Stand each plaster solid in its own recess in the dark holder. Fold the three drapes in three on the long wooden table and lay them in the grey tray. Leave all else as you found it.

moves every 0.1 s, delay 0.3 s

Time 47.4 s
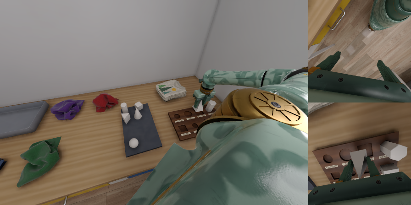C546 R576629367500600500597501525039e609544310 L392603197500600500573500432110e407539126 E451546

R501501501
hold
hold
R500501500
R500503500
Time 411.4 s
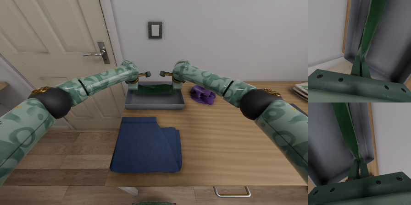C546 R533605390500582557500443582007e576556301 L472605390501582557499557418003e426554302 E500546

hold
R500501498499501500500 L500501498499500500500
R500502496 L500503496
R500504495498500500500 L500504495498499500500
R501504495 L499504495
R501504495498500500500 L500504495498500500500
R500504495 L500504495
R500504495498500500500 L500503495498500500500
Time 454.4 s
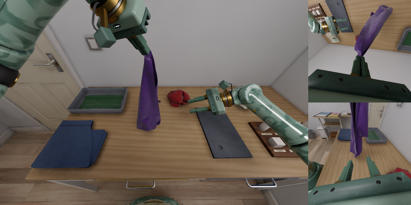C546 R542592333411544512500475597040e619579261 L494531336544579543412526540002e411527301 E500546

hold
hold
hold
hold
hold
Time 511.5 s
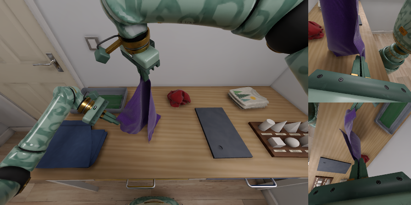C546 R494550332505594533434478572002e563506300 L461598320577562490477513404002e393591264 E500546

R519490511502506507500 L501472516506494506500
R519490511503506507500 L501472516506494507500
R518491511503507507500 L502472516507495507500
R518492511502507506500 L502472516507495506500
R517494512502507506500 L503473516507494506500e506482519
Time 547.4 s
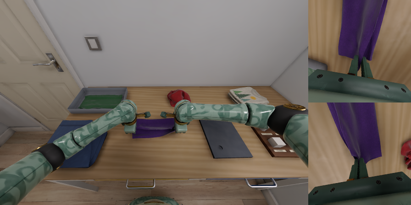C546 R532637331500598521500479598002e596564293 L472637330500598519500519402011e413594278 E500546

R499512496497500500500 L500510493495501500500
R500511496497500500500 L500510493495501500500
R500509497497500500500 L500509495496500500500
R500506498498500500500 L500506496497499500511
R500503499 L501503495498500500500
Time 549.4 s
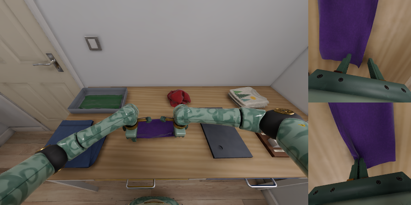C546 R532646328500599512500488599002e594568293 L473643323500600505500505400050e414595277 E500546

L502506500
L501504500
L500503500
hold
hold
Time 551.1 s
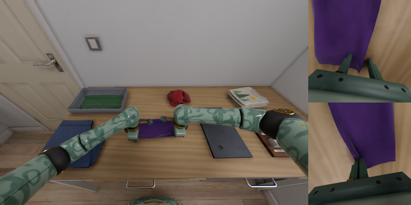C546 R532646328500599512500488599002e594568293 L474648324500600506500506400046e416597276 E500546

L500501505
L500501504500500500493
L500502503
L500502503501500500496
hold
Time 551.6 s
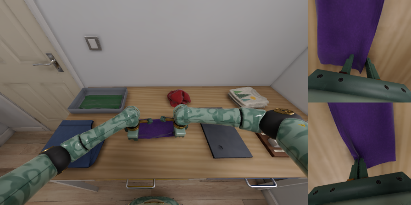C546 R532646328500599512500488599002e594568293 L474648325500600507500507400029e417596277 E500546

L500502502501500500494
L499502503501500500500
L499502502
hold
hold
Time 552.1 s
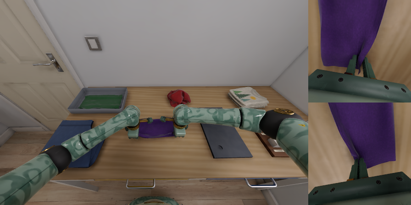C546 R532646328500599512500488599002e594568293 L474648327500600508500508400019e417596277 E500546

L500502501501500500494
L500501502
L499501502501500500496
L499502503
L499502503501500500496
L499501503
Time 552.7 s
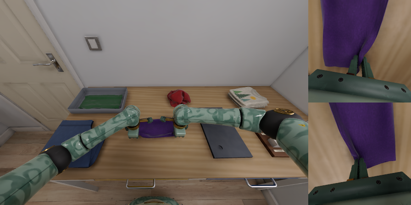C546 R532646328500599512500488599002e594568293 L474648327500600510500510400011e417596277 E500546

L499501502501499500500
hold
L500502501
hold
hold
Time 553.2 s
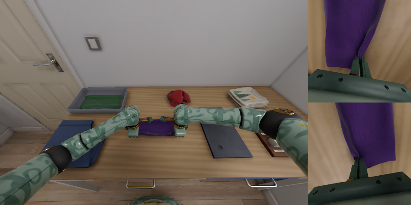C546 R532646328500599512500488599002e594568293 L474648329500599512500512401006e417596277 E500546

hold
L499501500
hold
L499502500
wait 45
R500499500 L499500500
R500496501501500500500 L499497501500501500500
R500493502 L498493501501501500500
R500490503502500500500 L498489501502500500500
R500489503503501500500 L499488502502499500500
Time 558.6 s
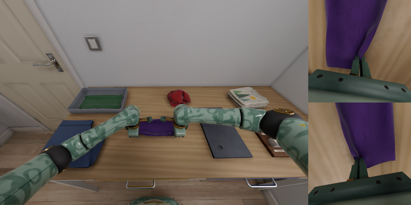C546 R532645328500599513500487599002e594568293 L474647329500599512500512401005e417596277 E500546

R500489503503501500500 L500487503503500500500
R500489504503500500500 L500488504503500500500
R500489504503500500500 L499488504503500500500
R500490504503500500500 L499488504503500500500
R500490504503500500500 L500488504504500500500
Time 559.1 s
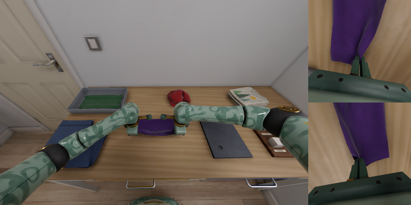C546 R532640330500599517501483599002e596565293 L473641330500599516500516401005e415595278 E500546

R500490504503500500500 L501488504504500500500
R500490504503500500500 L500489504504500500500
R500492503503500500500 L500491503503500500500
R500494502 L500493502502500500500
R500497501501500499500 L500496501
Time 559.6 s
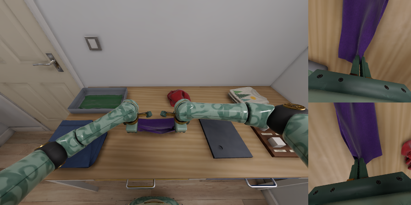C546 R532635332500597522501478597002e597563293 L473635332500597523500523403005e414593279 E500546

L500499500501500500500
hold
hold
hold
hold
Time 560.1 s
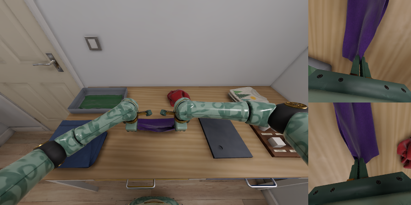C546 R532633333501597524500476597002e597562294 L473634333500597525500525403005e414593279 E500546

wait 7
R500502499500499501500 L500502499499500500500
R500505498499499501500 L500505497498500500500
R501508496498500501500 L500508496497500501500
R501510494497500500500 L500510495497500501500
R500511494497500500500 L500511494496500500500
R500511495497500500500 L499511494496500500500
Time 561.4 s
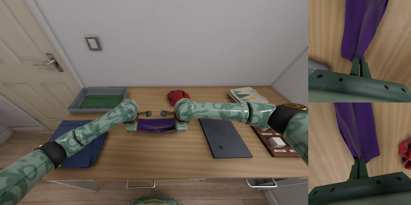C546 R532635332499597523500477597002e597563293 L473636332500597522500522403005e414593279 E500546

R500511495497500500500 L499512495496500500500
R500512495497500500500 L500512495497500500500
R500512496497500500500 L500512496497500500500
R500511496497500500500 L500512496497500500500
R500509497497500500500 L500510497
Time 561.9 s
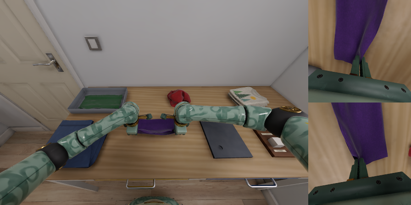C546 R532642330499599517500483599002e596566293 L473642330500599516500516401005e415595278 E500546

R500506498498500500500 L500507498498500500500
R500503499 L500503500499500500500
hold
hold
hold
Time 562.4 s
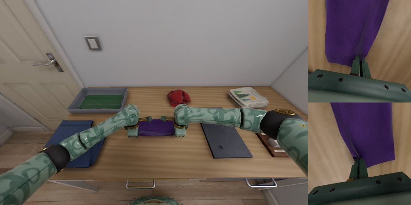C546 R532646329499599513500487599002e594568292 L473647329500599512500512401005e416596278 E500546

L500500499500500500506
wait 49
L500499500500500500495
L500499500500500500495
L500500500500500500495
hold
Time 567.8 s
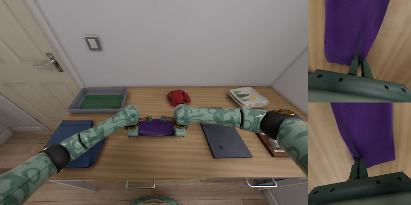C546 R532646329499599513500487599002e594568292 L473647329500599512500512401011e416596277 E500546

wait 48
R500497501 L499496501501500500500
R501494502501500500500 L499493501
R501489503502500499500 L498488503503500500500
R501486504503500499500 L498485504504500500500
R501485505504500500500 L498484505504500500500
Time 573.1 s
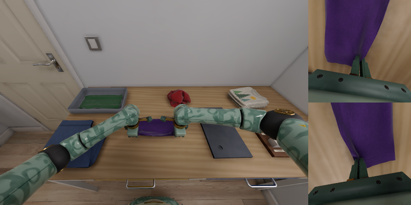C546 R532645329499599513500487599002e595567293 L473646329500599513500513401004e416595278 E500546

R501485506504500500500 L499485505504500500500
R500485506504500500500 L500485506504500500500
R499485506504500500500 L500484506505500500500
R500485506505500500500 L500484506505500500500
R500485507505500500500 L500485506504500500500
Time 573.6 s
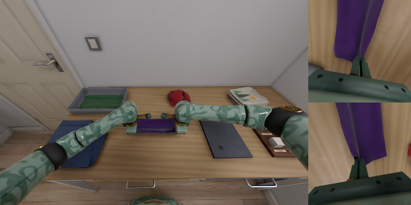C546 R533638331500598519500481598002e596564293 L472638331500598519500519402004e413593279 E500546

R500485507504500500500 L500485507504500500500
R500486507504500500500 L500485507504500500500
R500485507504500500500 L499485507504500500500
R500486506504500500500e501490502 L500485507504500500500
R500488505503500500500 L500488505503500500500
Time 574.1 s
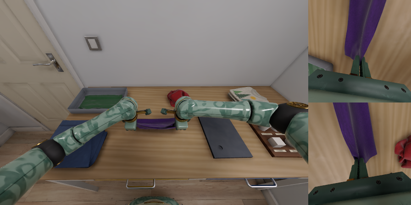C546 R533630335500596526500474596002e598560294 L472630335500596527500527404004e413591281 E500546

R500491504502500500500 L500491503502500500500
L500495502
L500498501501500500500
hold
hold
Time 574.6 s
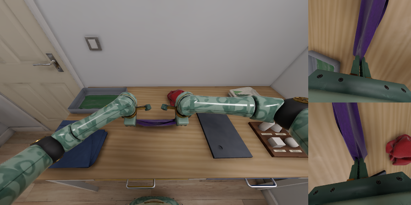C546 R533625338500595531500469595002e598557294 L472625338500595532500532405004e412589283 E500546

hold
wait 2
R500495502502500500500 L500495501501500500500e502502500
R500490504503500500500 L500491504502499500500
R500485507504500500500 L501486507503499500500
R500482509504500500500 L501482509504500500500
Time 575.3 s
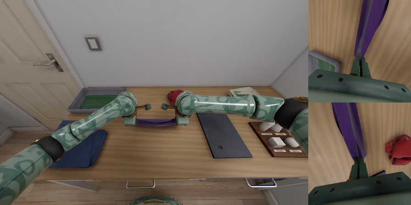C546 R533624338500595532500468595002e598557294 L472624338500594533500533406004e413589282 E500546

R500480509505500500500 L500480510505501500500
R499480510505500500500 L500480511505500500500
R500480511505500499500 L500480511504500500500
R500481511505500499500 L500481511504500500500
R500481511505500500500 L500481511505500500500
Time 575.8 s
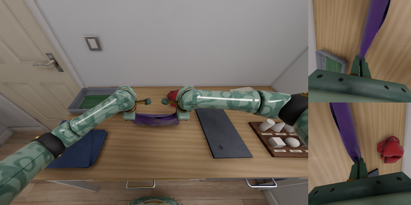C546 R533615343500592540500460592002e599553295 L472615343500592539500539408004e413586285 E500546

R499481512504500500500 L500481512505500500500
R500481512504500500500 L500481512504500500500
R500481512505500500500 L500482512504500500500
R500481512505500500500 L500481512505500500500
R500481512504500500500 L500482512505500500500
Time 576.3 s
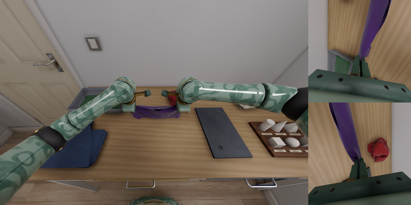C546 R532605349500589546500454589002e598549296 L472605349500589546500546411004e414582289 E500546

R500485510503500500500 L500485510
R500490507503500500500 L500490507502500500500
R500494504 L500494503
hold
hold
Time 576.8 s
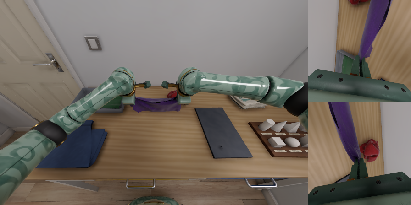C546 R533597355500585552500448585002e598546296 L472597355500586551500551414004e415579292 E500546

hold
hold
hold
hold
hold
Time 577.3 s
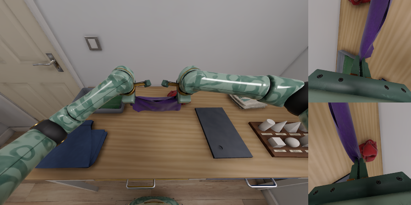C546 R533597355500585553500447585002e598545297 L472597355500585552500552415004e415578292 E500546

hold
hold
hold
hold
L500499500 B500501500
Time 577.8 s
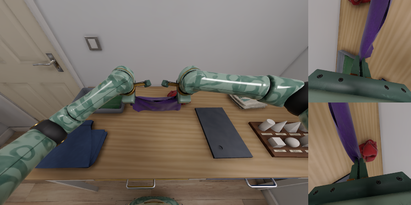C546 R533597355500585553500447585002e598546297 L472597355500585552500552415004e415579292 E500546

B500506500
B500514500
R498499499 B501523500
B501531500
B501538500
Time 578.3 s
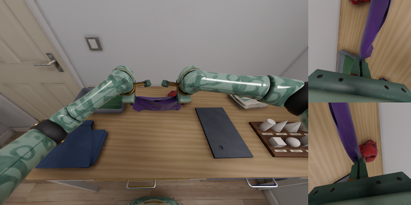C546 R532597355500585553500447585002e597546297 L472597355500585552500552415004e414578292 E500546

B501545500
B501551500
B501556500
B501559500
B502562500
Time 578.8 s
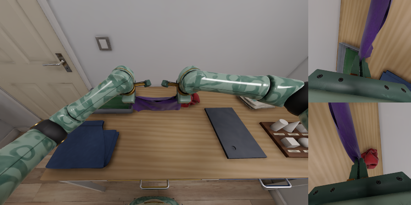C546 R532597355500585553500447585002e598546297 L472597355500585552500552415004e415578292 E500546

B502564500
B502565499
B501565499
B501563500
B501560500
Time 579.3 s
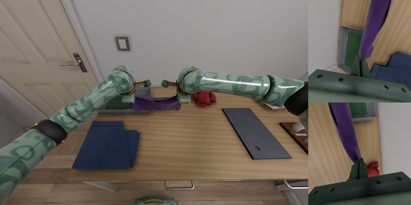C546 R533597355500585553500447585002e598545296 L472597355500585552500552415004e415578292 E500546

B502555500
B501551500
B501545500
B501538500
B501530500
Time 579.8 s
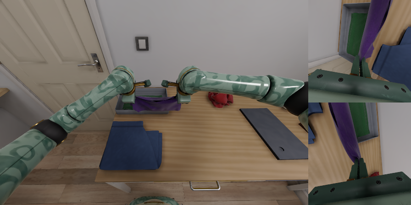C546 R533597355500585553500447585002e598545296 L473597355500585552500552415004e416578292 E500546

B500523500
B500515500
hold
L501499499
hold
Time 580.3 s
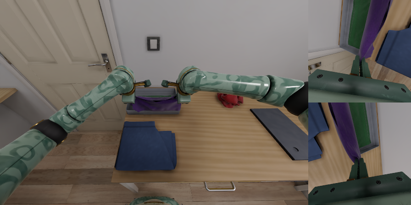C546 R533597355501585553500447585002e599545297 L473597355500585552500552415004e416578292 E500546

hold
hold
hold
hold
R501498500e501501501 L501498499e500502502
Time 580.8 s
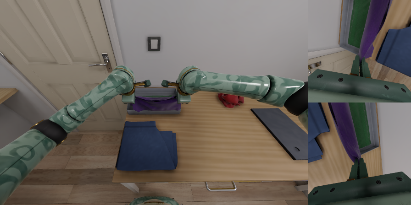C546 R533597355500585553500447585002e598546297 L472597355500585552500552415004e415578292 E500546

Re501503502 L500498499e500504505
Re502505503 Le500507507
Re502507504 Le499508509
Re502508505 Le499508511
Re502508505 Le499508512
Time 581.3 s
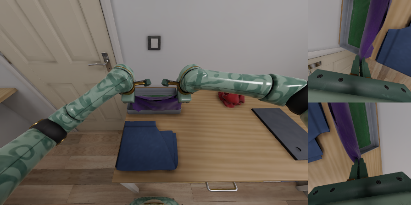C546 R533593354500585553500447585002e599544296 L472594354500585552500552415004e415577292 E500546

Re502508506 Le499508513
Re502509506 Le498507513
Re501508506 L500499500e497505513
R500500499e501507505 L499500500e497503511
Re501506504 Le498503509
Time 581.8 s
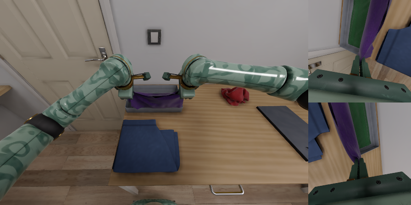C546 R533583350500585553500447585002e600538295 L473583350500585552500552415004e415571294 E500546

Re500505503 L500500500e499502507
R500500500 Le499501505
hold
hold
hold
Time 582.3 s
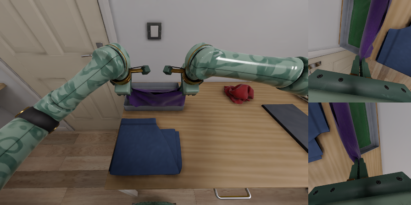C546 R533576347500585553499447585002e600534293 L472576347500585552500552415004e413565296 E500546

L500500499
hold
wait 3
R500500504501500500500 L499500504501500500500
R499500509502500500500 L499500509502500500500
R498500515503500500500 L499500515503500500500
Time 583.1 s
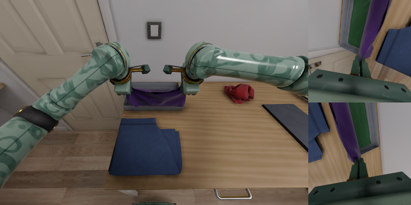C546 R532576347500585553500447585002e600534294 L472576347500585552500552415004e413565296 E500546

R498500520505500500500 L499500519505500500500
R499500522505500501500 L498500522505500500500
R498501522505500501500 L498500522505500500500
R498501522505500500500 L498500522505500500500
R498500522505500500500 L497500522506500500500
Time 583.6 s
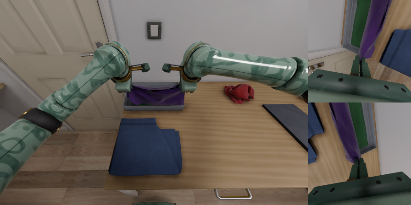C546 R532576354500582557500443582002e598537295 L472576354500583556500556417004e416569295 E500546

R498500521505500500500 L498500521506500500500
R498500521505500500500 L499500521505500500500
R498500521505500500500 L499500522505500500500
R499500522505500500500 L499500522505500500500
R499500522505500500500 L499500521506500500500
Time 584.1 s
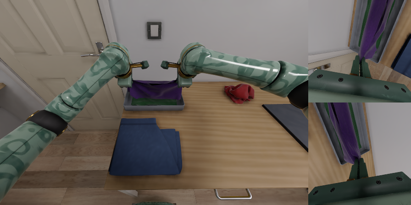C546 R531577366500578563500437578002e594540297 L471577366500578563500563422004e419570295 E500546

R500500521505500500500 L500500521506500500500
R500501521505500500500 L500500521505500500500
R500502521505500500500 L500501522504500500500
R500503521505500500500 L500503521504500500500
R500504521504500500500 L500504521504500500500
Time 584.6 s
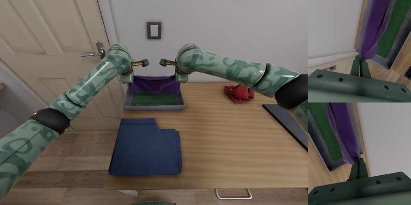C546 R531578377500572569500431572002e590543299 L470578377500572570500570428004e421569297 E500546

R500504521503500500500 L500505520504501500500
R499505521503500500500 L500505520
R500506520503500500500 L500505520503500499500
R500506520503500500500 L500505521503500499500
R500505520503500501500 L500506521503500500500
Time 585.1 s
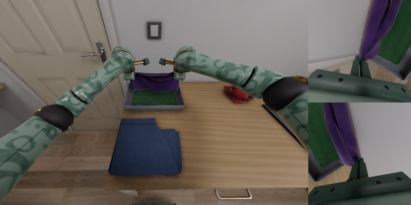C546 R531580389501568573500427568002e584546301 L470580389500567574499574433004e424567298 E500546

R499505520503500501500 L500505520503500500500
R500506520503500500500 L500506519503500500500
R500507519503500500500 L501507518503500500500
R500510515 L500510515
R499513510502500500500 L501513511
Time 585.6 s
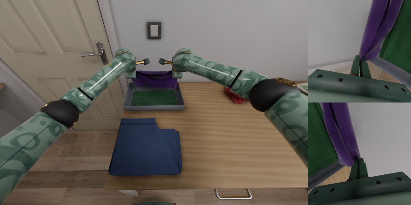C546 R531584400500564576500424564002e576548303 L470583400500564577500577436004e430564300 E500546

R499515504501500500500 L500516504
R500517498499500500500 L500517497499500499500
R500515491496500500500 L499516490496500500500
R500513485494500500500e506499500 L500512486494500500500
R501510481492500500500e509498499 L501510482492500500500
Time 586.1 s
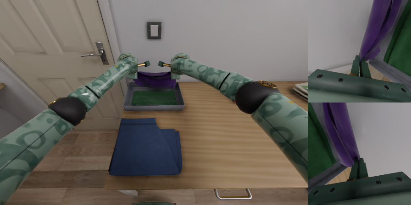C546 R531591406500563578500422563002e571552303 L470590406500563578500578437004e434564300 E500546

R501509480491500500500e509499499 L500510480492500500500
R500510480491500500500 L500509479491500500500
R500511480491500500500 L499510480491500500500
R500511480490500500500 L500511481491500500500
R500512482491500500500 L500512482491500500500
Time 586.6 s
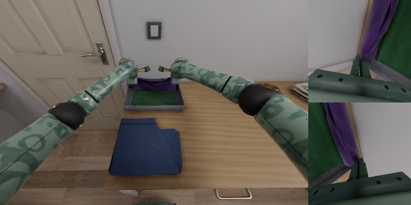C546 R531597398500572570500430572002e575552302 L470597398500572570500570428004e431568299 E500546

R501511486492500500500 L500511486492500500500
R500509490494500500500 L500509490494500500500
R500504494
hold
L501499499
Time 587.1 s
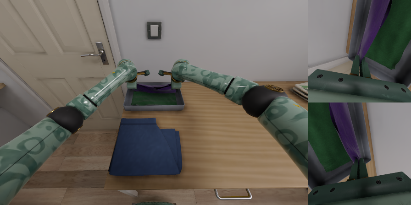C546 R531603389500582558500442582002e577553302 L470603389500581558500558419004e430570298 E500546

hold
R500499500
hold
hold
hold
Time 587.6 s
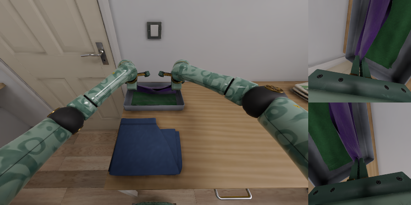C546 R531604389500582557500443582002e577553302 L470604388500582557500557418004e430570298 E500546

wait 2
R500501497499500499500 L500501498499500500500
R500504495498499499500 L499504496498499500500
R500507492497499500500 L499507493497499500500
R501509491496500500500 L500509491497500500500
R501510490496501500500 L500510491496500500500
R500510490496500500500 L499511491496500500500
R500510490496500500500 L500511491496500500500
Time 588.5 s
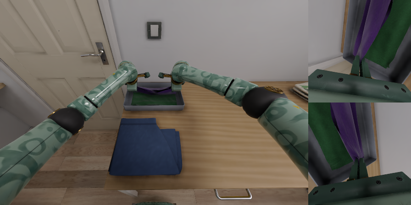C546 R531607386500585553500447585002e577554301 L470607386500584554500554416004e430572297 E500546

R500510490496500500500 L500511491496500500500
R500511490497500500500 L500510491497500500500
R500511491497500500500 L500511491497500500500
R500511491497500500500 L500511492497500500500
R500512492497500500500 L500511492497500500500
